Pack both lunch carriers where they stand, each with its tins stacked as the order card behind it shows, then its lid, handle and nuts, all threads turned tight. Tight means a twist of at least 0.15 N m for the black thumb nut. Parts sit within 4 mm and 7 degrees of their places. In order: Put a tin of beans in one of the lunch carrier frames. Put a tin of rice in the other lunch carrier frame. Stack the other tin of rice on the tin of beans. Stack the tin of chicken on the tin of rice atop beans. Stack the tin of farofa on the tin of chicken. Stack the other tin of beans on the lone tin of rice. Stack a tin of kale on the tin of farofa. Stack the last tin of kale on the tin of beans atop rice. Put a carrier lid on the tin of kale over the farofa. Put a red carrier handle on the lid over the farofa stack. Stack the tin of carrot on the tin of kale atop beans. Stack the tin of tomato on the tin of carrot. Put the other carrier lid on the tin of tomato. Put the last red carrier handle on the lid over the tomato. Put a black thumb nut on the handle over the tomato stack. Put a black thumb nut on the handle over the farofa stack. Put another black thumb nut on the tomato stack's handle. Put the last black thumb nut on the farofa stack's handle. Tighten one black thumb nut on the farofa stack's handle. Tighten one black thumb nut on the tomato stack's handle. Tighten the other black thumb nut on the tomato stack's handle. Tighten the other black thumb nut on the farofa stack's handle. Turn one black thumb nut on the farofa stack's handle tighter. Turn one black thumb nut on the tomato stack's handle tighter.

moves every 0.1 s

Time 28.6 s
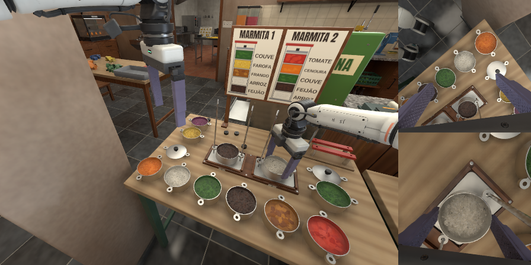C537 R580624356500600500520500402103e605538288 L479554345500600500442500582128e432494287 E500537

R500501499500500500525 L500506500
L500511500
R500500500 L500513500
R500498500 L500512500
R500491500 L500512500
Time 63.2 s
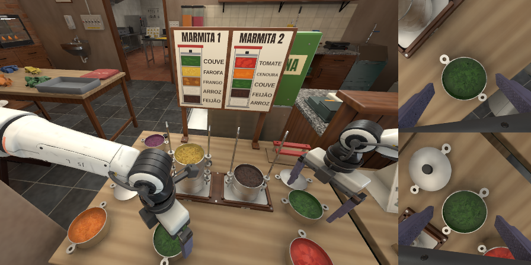C537 R590619317500600500542500409128e630530257 L480620293500600500573500432127e409527293 E500537

L500522501
L500525501
L500522500500500500469
L500514500
L500505500
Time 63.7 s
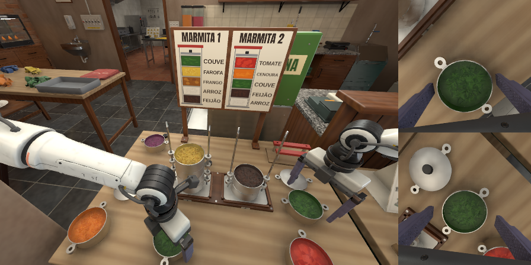C537 R590619317500600500542500409128e631530257 L480630293500600500573500432121e411534295 E500537

hold
hold
hold
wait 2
L500491500500499500490e500491499
L500480501500497500500
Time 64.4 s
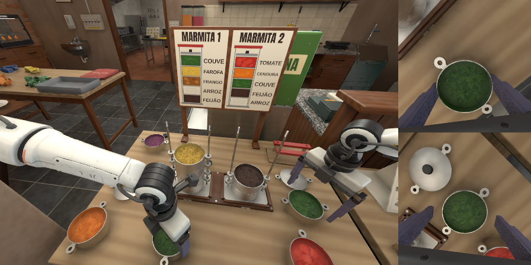C537 R590619317500600500542500409128e631529257 L480627293500600500574500433103e411532295 E500537

L501466504500492500500
L502456508500486500500
L503451513500481501500
L504449516500478501500
L506449518500476500500e502473494
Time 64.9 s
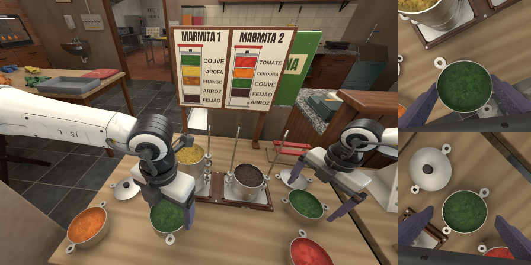C537 R590619317500600500542500409128e631530257 L482602299500600500592501460102e409520292 E500537

L506451520500474500500e504473494
L505452521500473500500e506475494
L506452522500472500500e508477494
L506452524500471500500e511478495
L507453526500471500500e514478495
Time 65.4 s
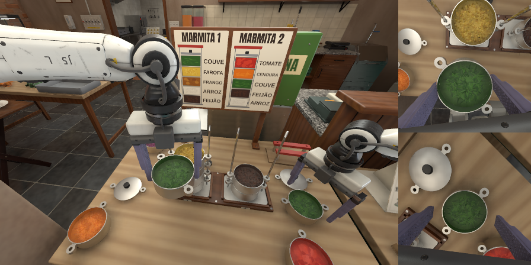C537 R590619317500600500542500409128e630530257 L485576311500600499599500513102e413507288 E500537

L507455527501472500500
L507456529501473500500
L508458532501474500500
L509462535500476500500
L510470540501479500500
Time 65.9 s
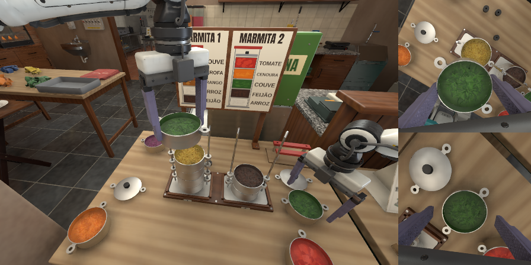C537 R590619317500600500542500409128e630530257 L489553329500600499581501558102e426498288 E500537

L511480542501481500500
L509493536501485500500
L506503528501490500500
L503504516
L501502505501499500500
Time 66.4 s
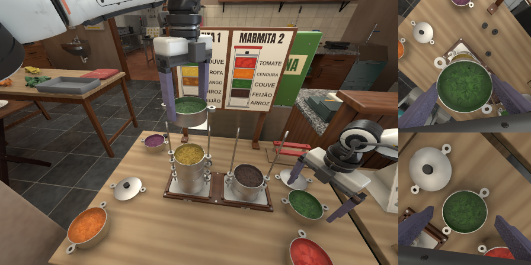C537 R590619317500600500543500409128e630530257 L493551343500600499568501573102e442500291 E500537

hold
hold
L498509498
L497520496
L497524497e488504502
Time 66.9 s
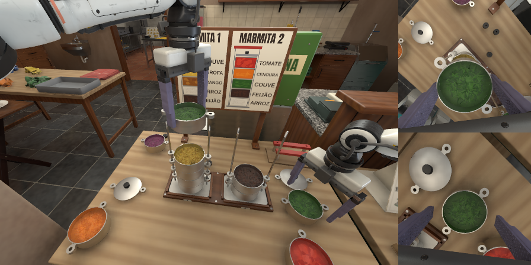C537 R590619317500600500542500409128e631530257 L492557342500600500568500573102e439501291 E500537

L499522498
L500518499
L500518500
L500527500
L500538500
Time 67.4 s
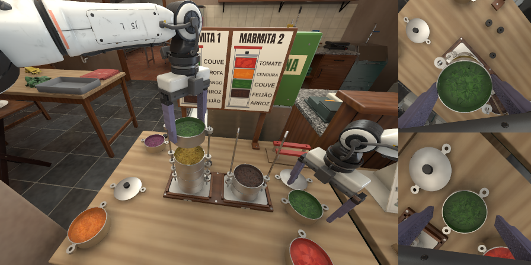C537 R590619317500600500542500409128e631530257 L492571342500600500568500573102e435505293 E500537

L500542500
L500539500
L500528499
L500517499
L500507500
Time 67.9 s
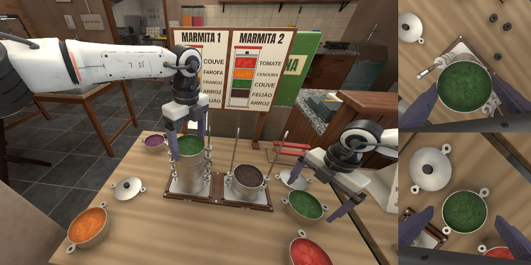C537 R590619317500600500542500409128e631530257 L492586341500600500568500573102e433513296 E500537

hold
hold
R500511500 L500501500500500500525
R500522500
R500525499
R500522500500500500469
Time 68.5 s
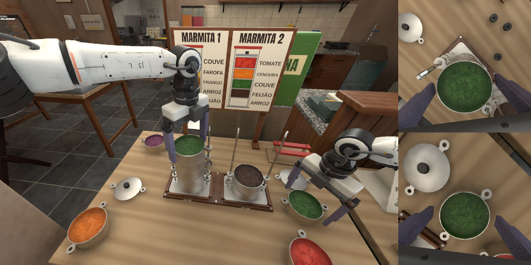C537 R590627317500600500543500409128e630532259 L492586341500600500568500573127e433513296 E500537

R500513500
R500505500 L500499500
R500501500
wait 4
R500500500500500500490
R500499500 L500499500
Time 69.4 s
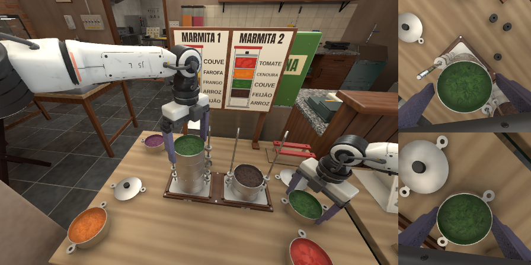C537 R590630317500600500542500409103e629533260 L492586342500600500568500573127e433513296 E500537

R500491500 L500491500
R500480500 L500480500e503489496
R499465500 L500466500e505483494
R499453500500499500500 L499458500500499500500
R498447501 L494464500500494501500
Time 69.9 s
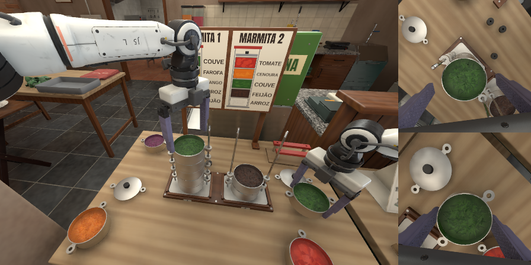C537 R590616317500600500543500410102e631530256 L492573342500600500568500574127e434507294 E500537

R498446501 L487479499501488502500
R496446502 L476499499502482502500
R495446502e496482501 L467516499502476503500
R493446503 L462528500502469505500
R492447504500499500500 L460534499502463506500
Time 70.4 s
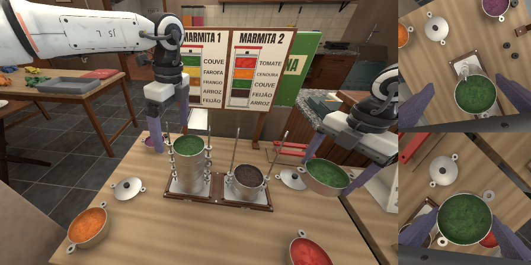C537 R588586318500600500543500410102e630521255 L478574341494600502534500594127e425504291 E500537

R489448505 L462536497501461506500e486503498
R487448506 L464535497500460506500
R483449507 L465533497499459507500
R478452509e479472516 L466534496498459507460
R471458513500499500500 L466534496497460506460
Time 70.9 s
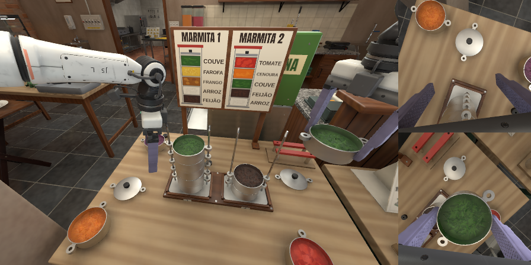C537 R579558321500600500544500410102e622509262 L458593339483598492460501591127e420508292 E500537

R464464515 L466534496497460505460e489523506
R458475518 L466535496496460505500e486528505
R454485520 L465536496495461505460e483535504
R452498520500499500500 L464536496495463504464e481535501
R453507519 L464535496496467503500e484527499
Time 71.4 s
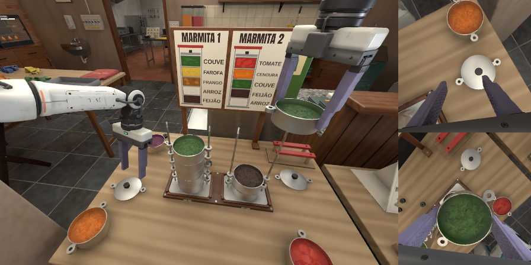C537 R556547331500600499545499411102e603499276 L439613337488595472408500539062e412525294 E500537

R462511516 L471527497497476501500e488518498
R474511511 L480518498498485501500e490516497
R488507506 L490509499499493501500
R497502502 L497503500500498500500
hold
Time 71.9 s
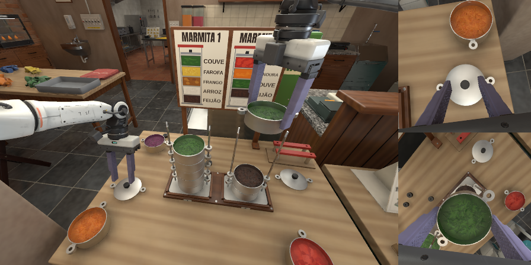C537 R544551336500600500546500411102e594499282 L429622336495594466401500513055e408532293 E500537

hold
hold
hold
R500509497
R500519495
R501524496
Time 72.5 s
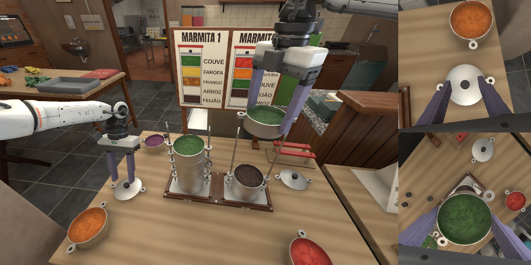C537 R544555335500600500546500411102e596500282 L429622336495594466401500514055e408532293 E500537

R501522498
R500518499
R500517500
R500526500
R500536501e505511503
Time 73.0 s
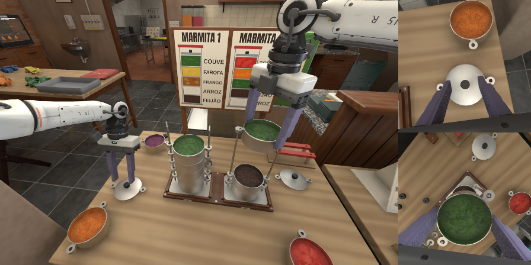C537 R544567335500600500546500411102e599505283 L429621336495594466401500514055e408532293 E500537

R500543500
R500545500
R500547500
R500547500
R500544500
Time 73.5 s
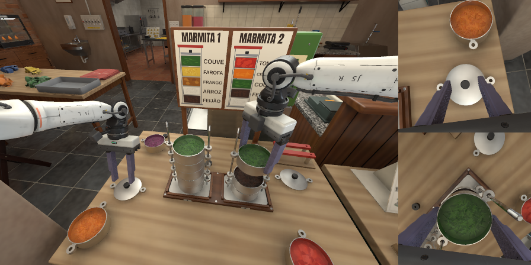C537 R544593334500600499546499411102e601515286 L429622336495594466401500514055e408532293 E500537

R500539500e499513505
R500528500
R499516500
R500506500
hold
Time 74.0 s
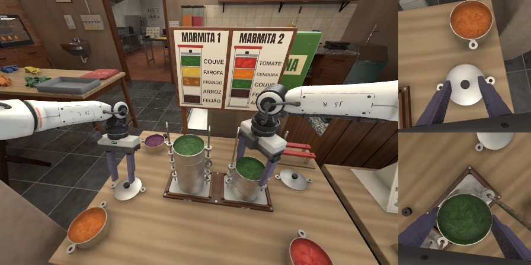C537 R544606335500600500546500411102e600520288 L429622336495594466401500514055e408532293 E500537

L500500500
hold
R500501499500500500526 L500501500
L500510500
R500500500 L500519500
L500522499
L501520500500501500460
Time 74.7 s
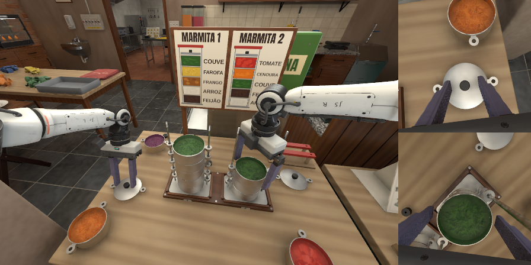C537 R544606335500600500546500411128e600520288 L430629336495594466401500514055e409536294 E500537

L500512500500501500460
L500505500500500500460
L500501500501499500462
R500500500
L500501500500500500500
